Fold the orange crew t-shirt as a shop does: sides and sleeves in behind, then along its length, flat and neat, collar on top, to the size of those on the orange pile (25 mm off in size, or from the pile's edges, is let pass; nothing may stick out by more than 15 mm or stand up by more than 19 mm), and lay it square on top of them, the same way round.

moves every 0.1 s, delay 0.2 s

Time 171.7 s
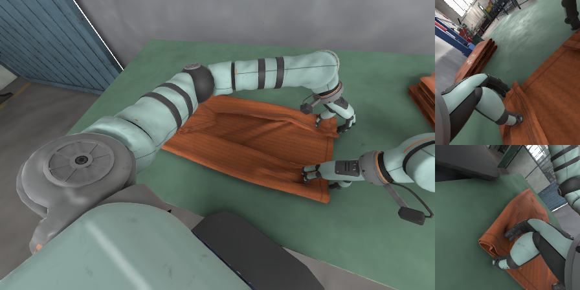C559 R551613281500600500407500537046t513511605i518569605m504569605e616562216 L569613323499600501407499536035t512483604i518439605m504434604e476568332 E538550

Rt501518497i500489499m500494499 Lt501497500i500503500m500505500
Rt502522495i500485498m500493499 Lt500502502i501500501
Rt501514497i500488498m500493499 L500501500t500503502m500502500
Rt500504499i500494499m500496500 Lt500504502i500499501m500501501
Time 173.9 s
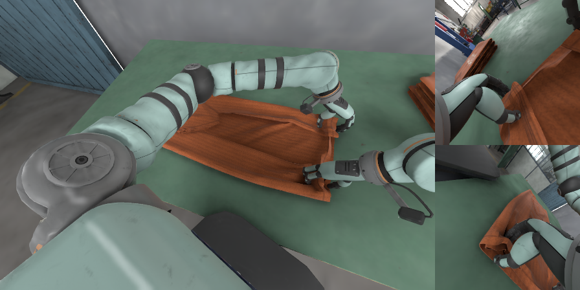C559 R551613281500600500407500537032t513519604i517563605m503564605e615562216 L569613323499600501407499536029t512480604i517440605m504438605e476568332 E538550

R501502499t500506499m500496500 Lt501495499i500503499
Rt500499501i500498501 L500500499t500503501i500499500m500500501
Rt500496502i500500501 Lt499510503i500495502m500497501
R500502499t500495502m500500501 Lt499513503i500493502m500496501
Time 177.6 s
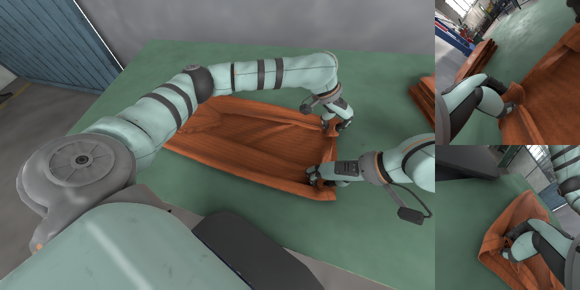C559 R550614281500600500407500537003t513534602i517548604m503550603e615562216 L569614323500600500407500536005t513467602i517451604m503448604e476568332 E538550

Rt500501500i500498500m500501501 Lt501497500i500503500m500502500
Rt500504499i500497499m500500501 Lt501495498i500505498m500503499
Lt501494498m500504499
Rt501508497i500494498m500498500 L499502500t501490496i500508497m500505498
Rt502515494i499490496m500496498 Lt502485494i499511496m500507498
R501501499i499489496
Rt502515494 Li499511496
Lt502484494m501506497
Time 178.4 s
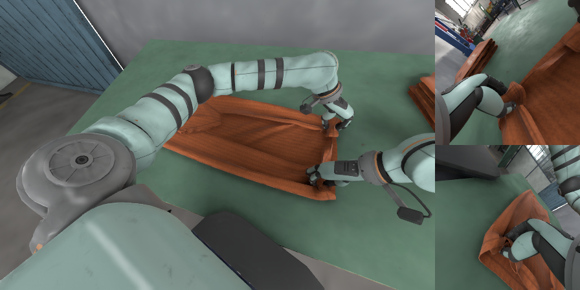C559 R550614281500600500407500537002t513534602i517548604m503549604e615562216 L570614323500600500407500536004t513467602i517451604m503450605e476568332 E538550

Rm501496499 Li500512496
Ri500488496 Lm501507497
Rt502515494 Lt502484493
Rt502516493 Li499513495
Ri500488495m500495498 Lt502483493
Lm500508497
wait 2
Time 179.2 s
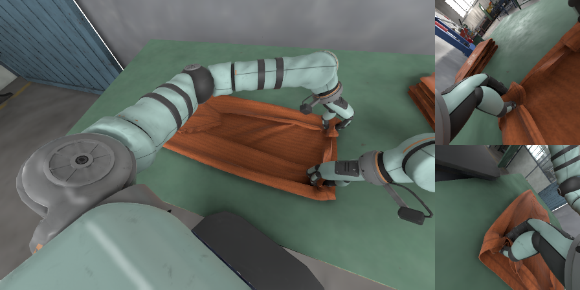C559 R551613281500600500407500537002t513534603i518548605m504549604e615562216 L570613323500600500407500536003t513467603i517451605m504450605e476568332 E538550

R500500499i499488495 L499501500
R500499499 L499500500500501500500
R499496500 L499497500
R499492500 L498493499
R499489499 L498490499
R498488499 L498488499
R498488499499499500500 L498488499
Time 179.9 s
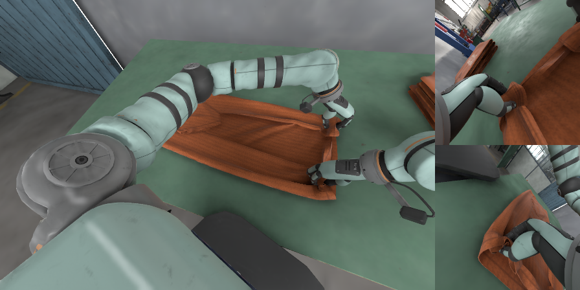C559 R550611280500600500407500537001t513534603i517548605m504549604e615560216 L569612323500600500407500537003t513466603i517451605m504451605e475567332 E538550

R498488500 L498488500
R498489500 L498488500
R497488500 L498487500
R496487500 L497486500
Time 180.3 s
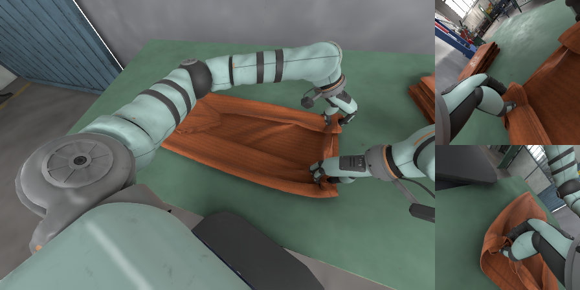C559 R550607281500600499407500536001t513534603i517548605m504549604e616557217 L568607323500600500407500537003t513466603i517451605m504451605e475564333 E538550

R496486501 L495486501500501500500
R495485501500501500500 L494485501
R494484501 L494484501
R493483502 L494483502
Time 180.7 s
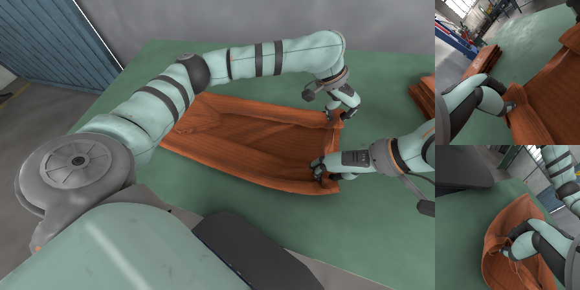C559 R548601281500600499407500537001t513534603i517548605m504549604e615553218 L567601323500600500407500538003t513466603i517451605m504451605e473561334 E538550

R492483502 L493483502
R492483502 L492483502
R492483503 L492482502
R491483503 L492482502
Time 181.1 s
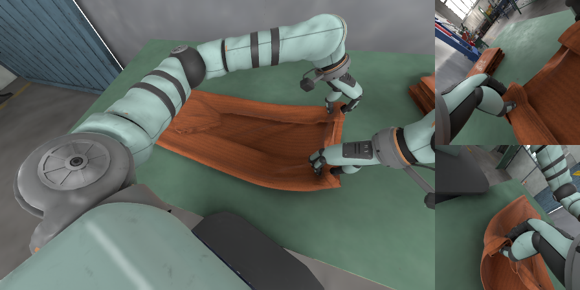C559 R545593282500600499407501537001t513534603i517548605m504549604e615549221 L564594325500600500407500538003t513466603i517451605m504451605e471557336 E538550

R491483502 L492482503500501500500
R491483502500501500500 L491483503
R491483503 L491483503
R491483503 L491483502
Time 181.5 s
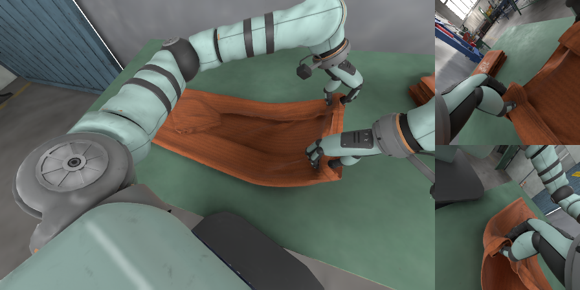C559 R542587284500600499407501537001t513534603i517548605m504549604e613544225 L561587326500600500408500539003t513466603i517451605m504451605e468553337 E538550

R491484503 L491484502
R490484503 L491484503
R489484503501501500500 L490483504500501500500
R488483504 L489483504
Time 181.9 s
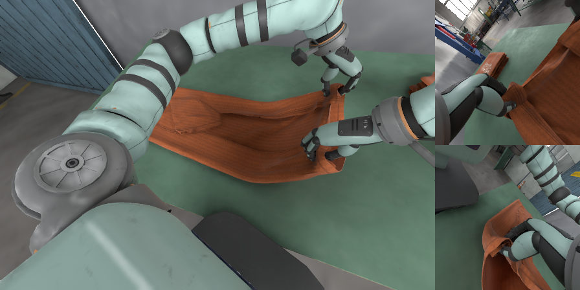C559 R538580285500600499407501538001t513534603i517548605m504549604e612540228 L557581327500600500408500539003t513466603i517451605m504451605e465549338 E538550

R487482504 L487483504
R485482505 L486482504
R484482505500501500500 L485481505
R484481506 L484481506500501500500
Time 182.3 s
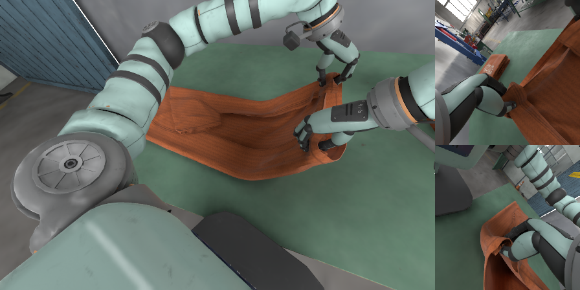C559 R533573288500600500408500539001t513534603i517548605m504549604e608535233 L552574330500600500408500539003t513466603i517451605m504451605e460545339 E538550

R483481506 L484481506
R483482505 L485482506
R484483505 L485482505
R485483505 L485483504
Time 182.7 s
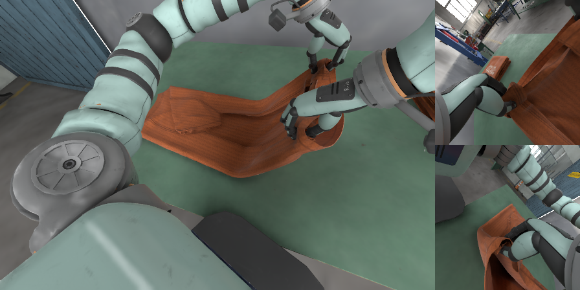C560 R526565291501600499408501540001t513534603i517548605m504549604e603529239 L546566333500600500408500540003t513466603i517451605m504451605e455541339 E538550

R485484505500501500500 L486484504500501500500
R486486504 L487486504
R488488503 L489487504
R490489503 L491489503500501501500
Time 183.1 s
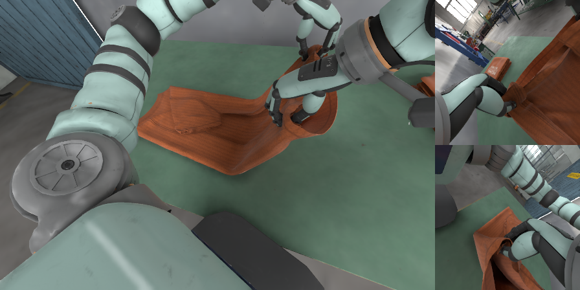C560 R518558294501600499409501540001t513534603i517548605m504549604e598524243 L539559336501600500409501541003t513466603i517451605m504451605e450538339 E538550

R492491502501501501500 L492490502
R495493501 L495493501
R497495500 L497495500
R498497499
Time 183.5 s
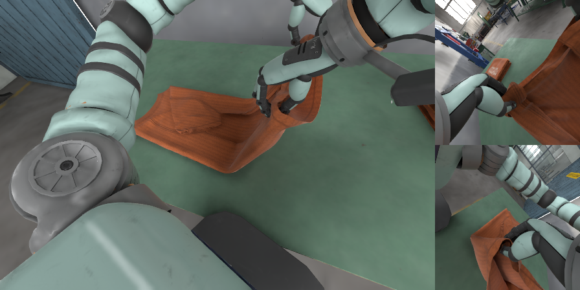C560 R515555295500600499409500541001t513534603i517548605m504549604e595522245 L535555337500600500409500542003t513466603i517451605m504451605e448536339 E538550

hold
hold
hold
hold
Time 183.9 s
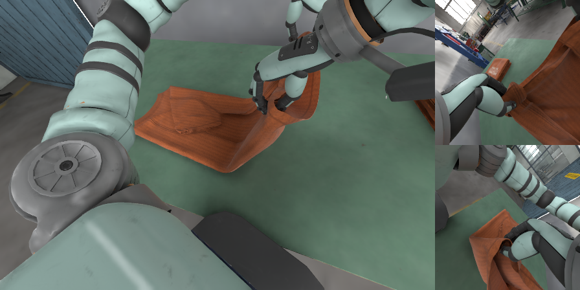C560 R514554296500600500409500541001t513534603i517548605m504549604e595521246 L535555338500600500409500542003t513466603i517451605m504451605e448536339 E538550

hold
R501498497 L501498497
hold
hold
hold
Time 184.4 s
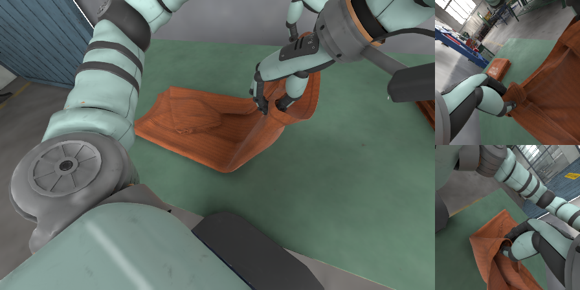C560 R515554295500600500409500541001t513534603i517548605m504549604e595521245 L535555337500600500409500542003t513466603i517451605m504451605e448536339 E538550

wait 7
B499504500
B496512500
R498499499500500499500 B493522500
B490533500
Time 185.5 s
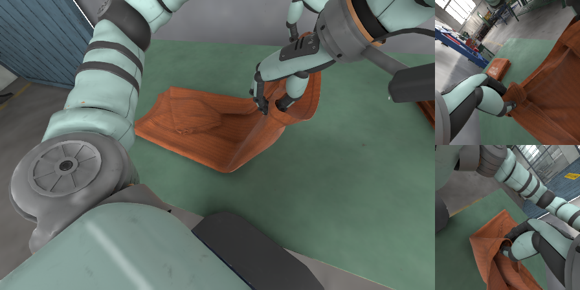C559 R514554295499600500409500541001t513534603i517548605m504549604e593521246 L535555337499600500409499542003t513466603i517451605m504451605e446536339 E538550

B487542500
B485550500
B483555500
R500498500t502517493 B481560500
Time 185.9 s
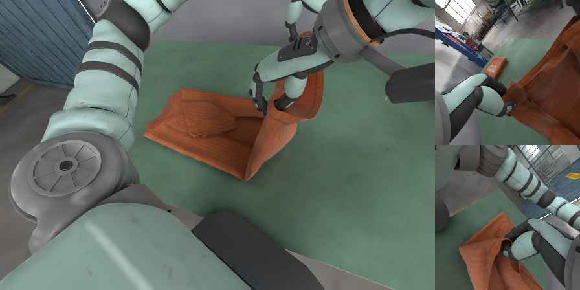C559 R514554295501600500409501541001t513534603i517548605m504549604e594521246 L535555337500600500409500542003t513466603i517451605m504451605e447536339 E538550

B481562500
B481563500
Ri500487495 B481561500
Rm500495498 B482558501
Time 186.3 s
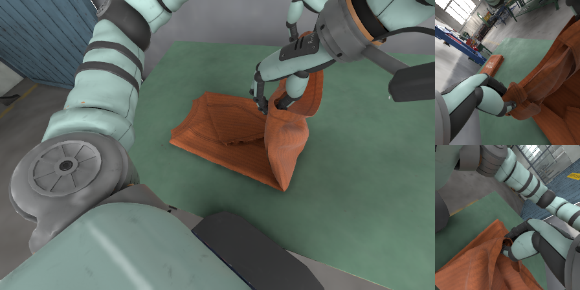C560 R515554295501600500409501541001t513535603i517548605m504549604e598521244 L535555337500600500409500542003t513466603i517451605m504451605e451536337 E538550

B484552501
Rm500494498 B486545500
Rt501518492 B488537500
B491528500
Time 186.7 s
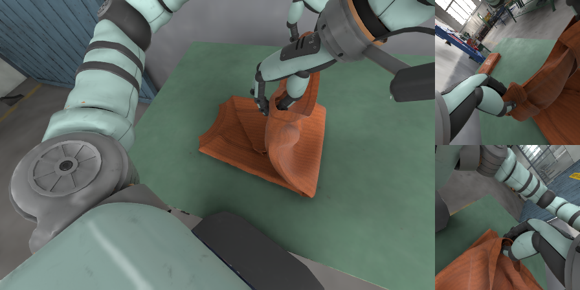C560 R515554295501600499409501541001t514534603i519547605m504549604e596521245 L536555337500600500409500542003t513466603i517451605m504451605e449536338 E538550

B495518500
hold
hold
hold
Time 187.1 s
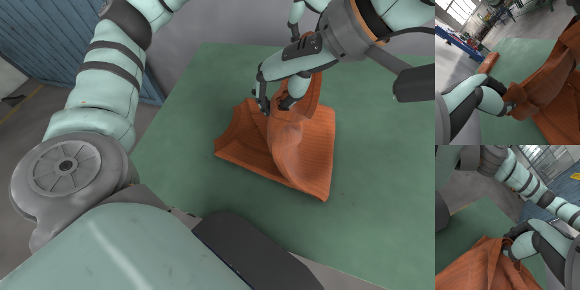C560 R516554295501600499409501541001t514534603i519547605m504549604e596521245 L536555337500600500409500542003t513466603i517451605m504451605e450536338 E538550

hold
hold
hold
R499499499
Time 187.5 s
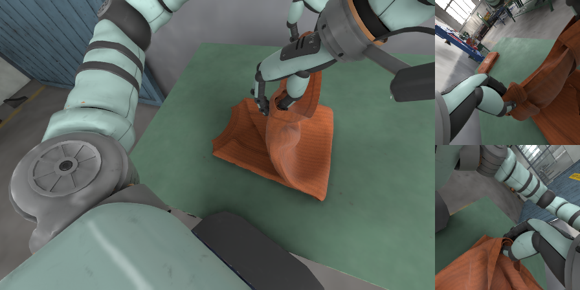C559 R515554295501600500409501541001t514534603i519547605m504549604e594521246 L535555337500600500409500542003t513466603i517451605m504451605e447536339 E538550

hold
hold
hold
hold
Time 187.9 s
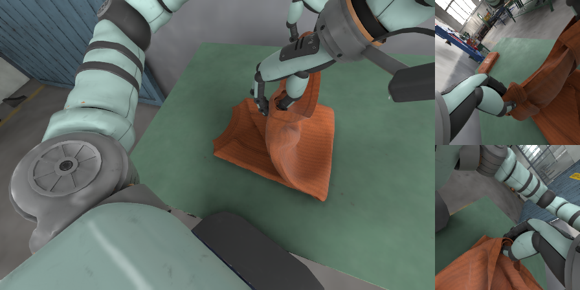C559 R515554295501600500409501541001t514534603i519547605m504549604e594521246 L535555337500600500409500542003t513466603i517451605m504451605e448536339 E538550

hold
hold
hold
hold
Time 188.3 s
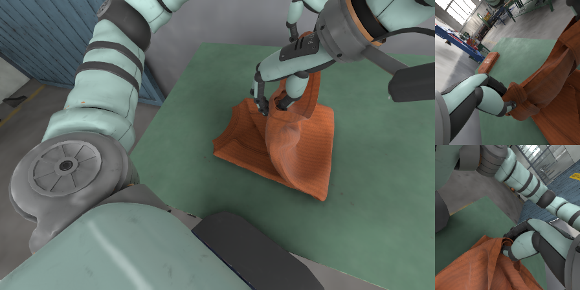C560 R515554295501600500409501541001t514534603i519547605m504549604e595521246 L535555337500600500409500542003t513466603i517451605m504451605e448536339 E538550

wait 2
R499500499 L499500499500500499500
R497503500500500499500 L497502500
R495506502 L495505502499500498500
R493508504500500499500 L493508504
R491511505 L491511505499500498500
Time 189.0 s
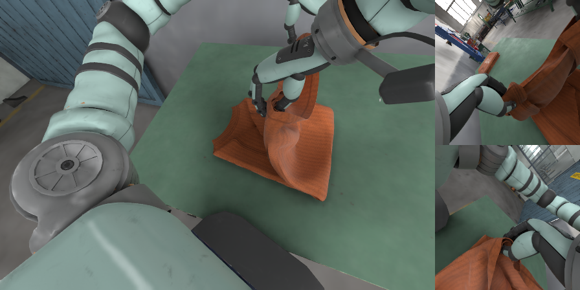C559 R513557296502600499409502541001t514534603i519547605m504549604e593522247 L534557338502600499409502542003t513466603i517451605m504451605e446537339 E538550

R489513505500500499500 L490513505
R488515506 L489514506500500498500
R488516506499500499500 L489515506499500498500m500507497
R489516506 L489516506
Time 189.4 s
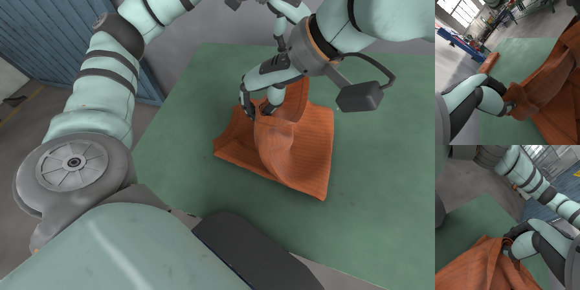C560 R509562299503600499409503541001t514534603i519547605m504549604e590524251 L530563341505600498409505542003t513466603i517451605m504451605e440541338 E538550

R489516506500501499500 L489515505500500499500t502483493
R490515505 L490515505500500498500
R491513504501500499500 L491514504499500498500
R492513504500500499500 L492513503499500498500i500514494
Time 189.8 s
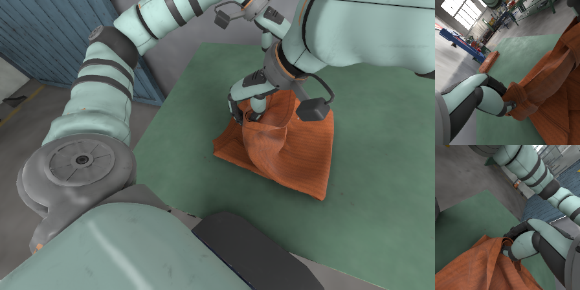C560 R504570302504600498409505542001t514534603i519547605m504549604e585528255 L525570344507600497409508541003t513466603i517451605m503451605e435546337 E538550

R493513503499500499500 L493512503499500498500
R493513503500500498500 L493512503499500498500t502483492
R493513503500500498500 L494513503499500498500
R494513502 L494513503499500498500
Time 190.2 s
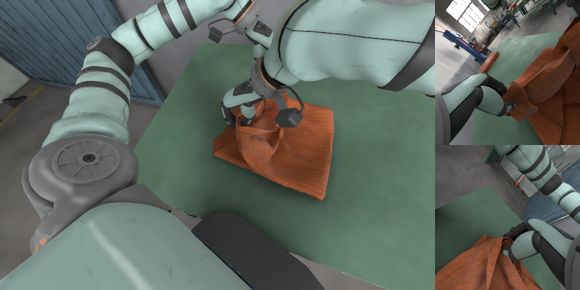C560 R501577305507600497409507541001t514534603i519547605m504548604e581531258 L522577346510599495410511541002t514466603i518451605m503451605e430550336 E538550

R494513502500500498500 L493513503500500498500
R494513502 L494513503500500497500
R494512502499500498500 L494513502499500497500
R495512502 L494512502499500498500
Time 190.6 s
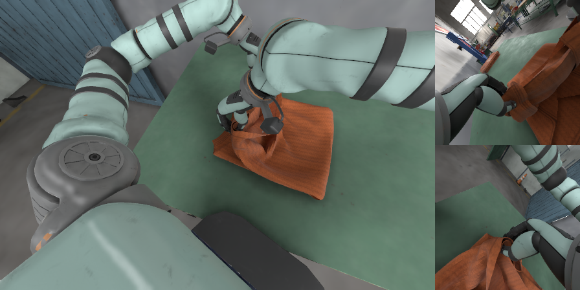C560 R498584306510599496410510541001t514534603i519547605m504548604e577534261 L519584348515599494410516541002t514466603i518451605m503451605e427554335 E538550

R495512502500500498500 L495512502499500498500
R496512501500500498500 L496512501499500498500
R496512501 L495511501499499498500
R496511501500500499500 L496511501499500498500
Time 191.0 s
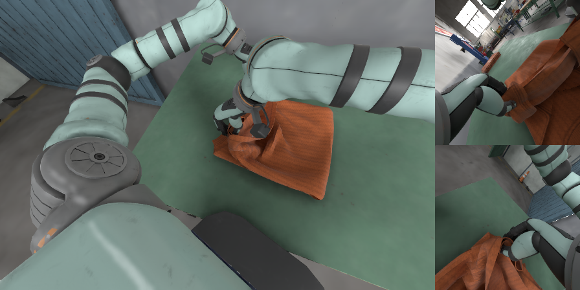C560 R496589308512599495410513541001t514534603i519547605m504548604e574537262 L517589349518598492411519541002t514466603i518451605m503451605e425557333 E538550

R496511500 L497511501
R497512501500500499500 L497512500500500499500
R497513501 L497513500
R497513500 L496513500500500499500
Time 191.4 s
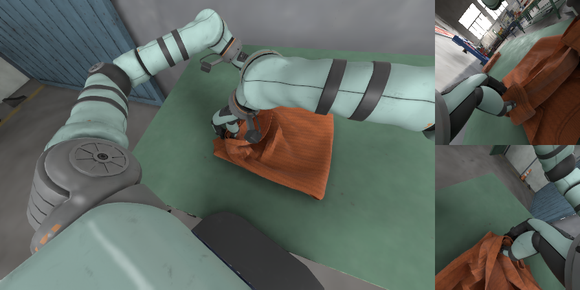C560 R495595309514599494410515541001t514534603i519547605m504548604e571540264 L516595350520598491411522541002t514466603i518451605m503451605e423561332 E538550

R498512500500500499500 L496512501
R498511500 L497511501500500499500
R497511500 L498510500
R498509500500500499500 L498509499499500499500
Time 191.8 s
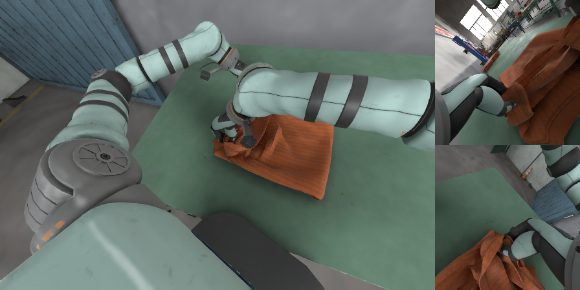C560 R493601309515599494410516541001t514534603i519547605m504548604e569544264 L514601351521597491412523540002t514466603i518451605m503451605e422565331 E538550

R499507499 L498507499
R499504499 L499504500500500499500
R499502499499500500500 L499502499500500499500
L500500499500500499500
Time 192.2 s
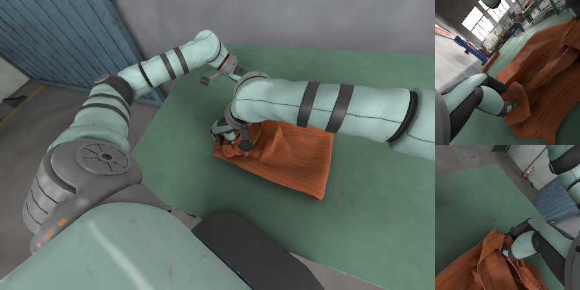C560 R493605310516599494410517541001t514534603i519547605m504548604e568546265 L513605352523597490412525540002t514466603i518451605m503451605e422567330 E538550

hold
hold
L500498498
hold
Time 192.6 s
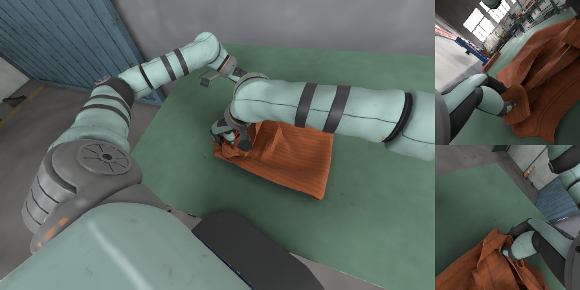C560 R492606310516599493410517541001t514534603i519547605m504548604e567546265 L513606352524597489412526540002t514466603i518451605m503451605e422568330 E538550

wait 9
R500500499501500501500 L500499499501500502500
R501500499502500503500 L500500499502500504500
R501501498502500504500 L500500498502500505500
R501501498502500504500 L500500498502500505500
R500501499502500504500 L500501499503500505500
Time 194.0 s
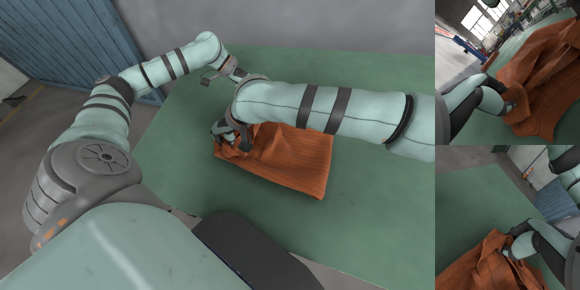C560 R493606310513599494410514541001t514534603i519547605m504548604e569548264 L513606352520598491411522541002t514466603i518451605m503451605e423566330 E538550

R500501499502500504500 L500500499503499505500t501485494i499513495
R499500499502500504500t501513494i498490496m500496498 L499499499502499505500t501487495i499512495m500506497e504493503
R500499499502501504500t499502499i498498499m500499500 L499499498502500505500t501488496i499511496
R500499499502501503500t499495501i498503500m500502501 L500498498502500504500t500492497i499508497m500504498
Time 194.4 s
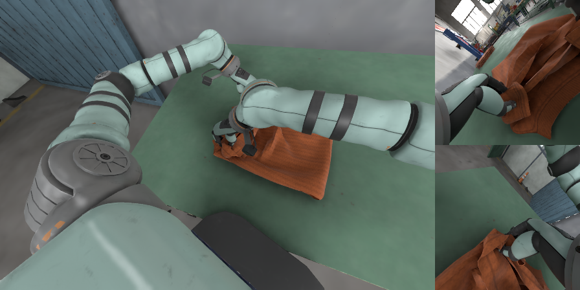C560 R492607310506600498409506541001t514534603i519547605m504548604e571551263 L513607352511599495409512541003t514466603i518451605m503451605e424564331 E538550

R500499499502500503500t499493501i499504500m500503501 L500498499502500504500t499500500i499502499m501500499
R499499499502500504500t499491501i500506500m500505500 L500499499503500505500t499507501i500497500m501496500
R499499499502500504500t500494500i500503500m500503500 L499499499503500505500i500498500m501498500
R499498499502500503500t500495500i500505500m500505500 L499498499502500505500t499511501i500493500m500494500
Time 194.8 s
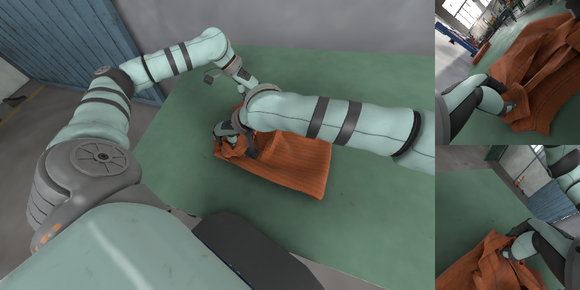C559 R492608311501600500409501542009t513529604i518550605m504550605e574554262 L512608352505600498409506541005t513467604i518450605m503450605e425562333 E538550

R499498499501500503500t500498500i500502500m500503500 L499498499502500505500t500505500i500497500m500498500
R499499499501500504500t500496500i500505500m500505500 L499498499502500505500t500507500i500494500m500494500
R499499499502500504500t500497500i500503500m500503500 L499498500502500505500t500502500i500498500m500498500
R499499499502500503500t500494500i500505500m500505500 L499498500502500505500t500505500i500494500m500494500
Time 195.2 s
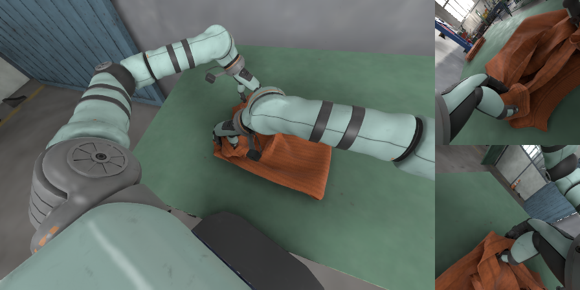C559 R491608311496600502409496542019t513524604i518555605m504555605e575556261 L512608352498600501409498541018t512476604i518445605m504446605e427560333 E538550

R498499499502500503500t500496500 L499498499503500504500i500496500
R497498500 L497499499502500503500
R496498500 L496499500
R495499501500500501500 L495498501
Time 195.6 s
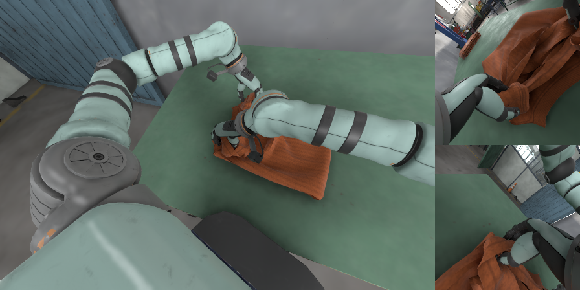C559 R490608311491600505410490542028t512519604i518560605m504560605e576558260 L511608353491600504409490541028t512481604i518440605m504440605e428559334 E538550

R494499502 L494498502
R492499502e493499504 L493499502
R491499502 L492499502500500501500
R491499503 L491499503
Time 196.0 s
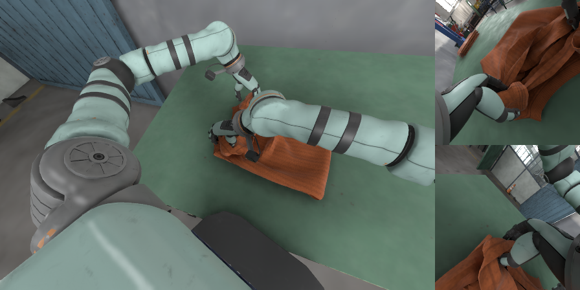C559 R488608312490599505410489542030t512518604i518560605m504561605e573558262 L508608354491599505409489541029t512481604i518440605m504439605e426558334 E538550

R491498503501500501500 L491498504
R490499502 L491499503501500501500
R490499502 L490499503
R490499503 L490498504
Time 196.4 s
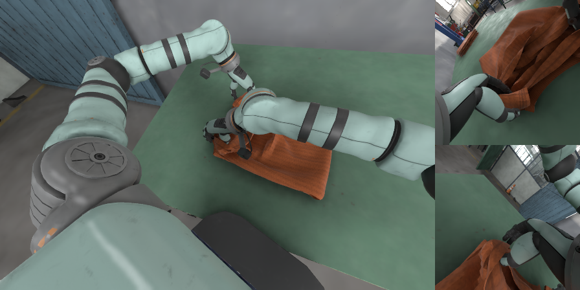C560 R483608314489599505410488542030t512518604i518560605m504561605e569558263 L504608356489599505409488541029t512481604i518440605m504439605e424557333 E538550

R490499503 L490498504
R490499503501500501500 L490499503
R491498503 L490499503
R491498502 L491499503
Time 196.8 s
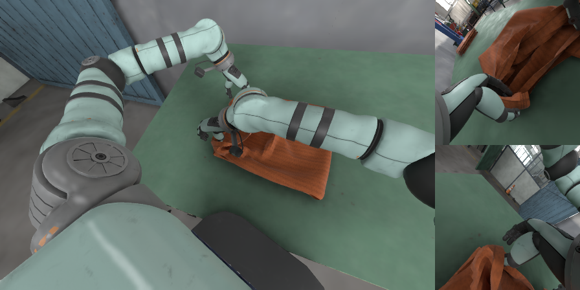C560 R479608316489599505410488542030t512518604i518560605m504561605e564559264 L500608358489599505409488541029t512481604i518440605m504439605e421556332 E538550

R493498502 L492498502500500501500
R494499501e492499502 L493498502
R495499501e493496502 L494498502501500501500
R496498500501500501500e495495501 L495499501
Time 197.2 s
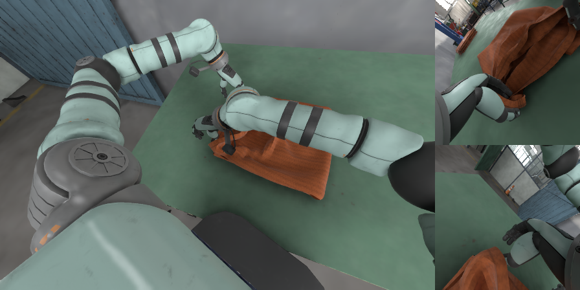C560 R475608318489599506410487542030t512518604i518560605m504561605e561559265 L496608360488599505410487541029t512481604i518440605m504439605e419555331 E538550

R498498499t500499500i500501500e497495501 L496498500t500501500i500499500
R499496499500500500500e497493502 L497495500500500499500
R500493498499500499500m500501500e497491503 L497493500m500499500
R500489498e498490502 L497490500499500498500t500501500
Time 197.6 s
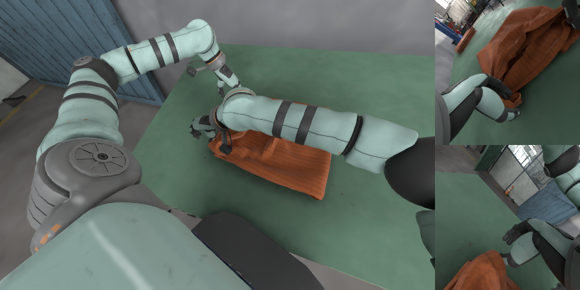C560 R474608319488599506410487541030t512518604i518561605m504561605e559556266 L494608361488599506410487541030t512482604i518439605m504439605e418555331 E538550

R500486498500500499500t500499500i500501500 L498486499499500498500t500501500i500499500
R500484499500500499500m500501500 L498484499499500498500m500499500
R500483498499500499500t500498500i500501500m500501500 L498483499499500498500t500502500m500499500
R501484498499500498500 L499483499499500498500
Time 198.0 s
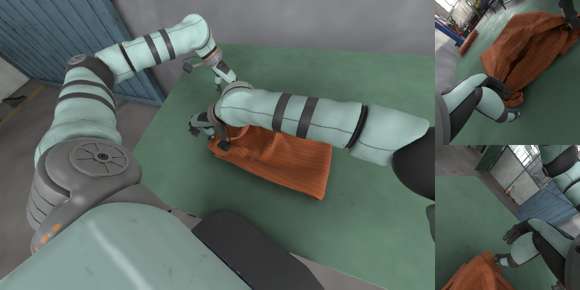C560 R474604318490599505410488542032t512517604i518561605m504562605e559551267 L493604361491599504409490541032t512483604i518438605m504439605e417552330 E538550

R500485499i500501500m500501500 L499485499499500498500i500499500m500499500
R500488499500500499500 L499488499499500498500
R500492498500500499500 L499491499499500498500
R500495498
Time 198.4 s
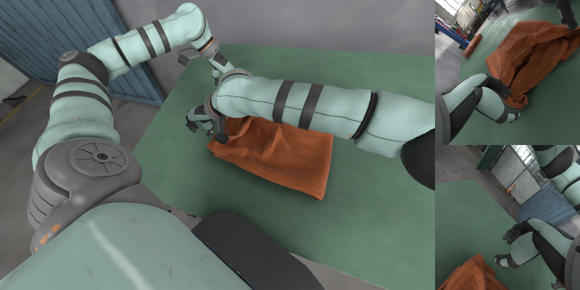C560 R474598319492600504410491542034t512516604i518562605m504563605e559547267 L492598361494600503409493541034t512484604i518437605m504437605e416550330 E538550

hold
hold
hold
R501497497499503499500t501497500i500503500m500503500
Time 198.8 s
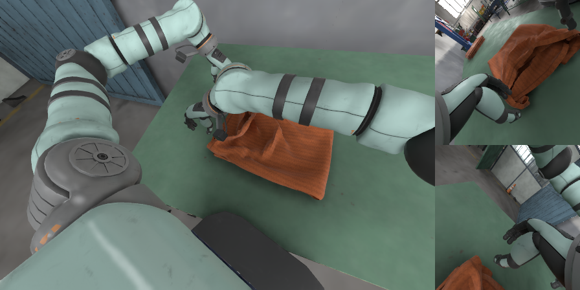C560 R474596318492600504410491542035t512516604i518563605m504563605e559546267 L492596361495600502409495541035t512484604i518437605m504437605e416550330 E538550

R503494496499506499500
R506491495499507499500
R508489494499508498500
R511487493499508498500
